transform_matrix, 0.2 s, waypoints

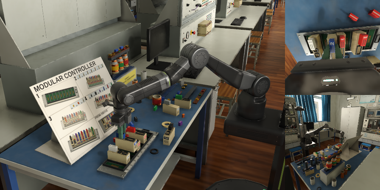R 562 525 110, 0 0 -100, 3 -100 0, 15. Base. Camera -96 1613 886, 41 -81 -41, -89 -45 -1
matrix: 1.000 0.026 0.000 0.562 0.026 -1.000 0.000 0.525 0.000 0.000 -1.000 0.110; gripper: 0.015
base: 0.000 0.000 0.000

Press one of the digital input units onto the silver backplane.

matrix: 1.000 0.026 0.001 0.562 0.026 -1.000 0.001 0.526 0.001 -0.001 -1.000 0.098; gripper: 0.000
